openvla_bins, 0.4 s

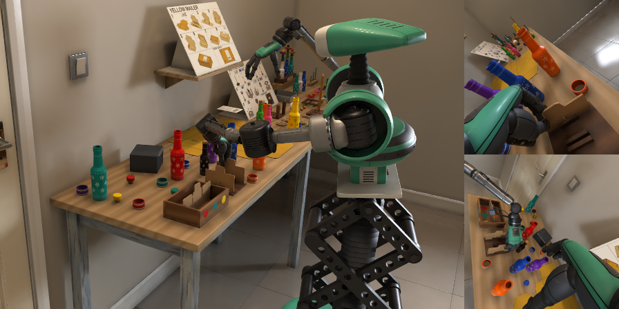R 124 -302 1982, -4 93 37, -96 7 -28, 96, tips 15 -12 123, 21 106 124, 4 106 125, -13 107 122, -28 104 102. L -31 32 1967, -1 90 43, -45 38 -80, 0, tips 15 -37 125, 25 -52 126, 7 -53 125, -10 -40 66, -21 -39 60. Base. Camera 822, 5 -93 -36

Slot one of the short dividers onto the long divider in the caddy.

128 128 128 128 128 128 255 128 128 128 128 128 128 128 128 128 128 128 128 128 128 128 128 119 124 128 128 128 0 132 101 112 124 143 120 126 140 120 128 128 125 129 128 126 128 128 128
